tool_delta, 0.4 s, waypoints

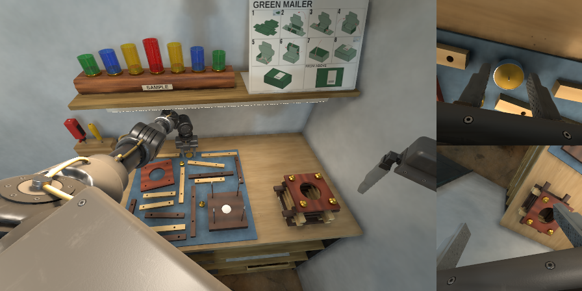R 319 294 137, 0 100 0, -73 0 68, 110. L -159 733 644, 0 100 0, 100 0 9, 48. Base. Head 32 46. Camera 762, 0 72 70, 100 0 0

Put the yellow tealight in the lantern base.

R500500500 L500500500500500500487 B500500500
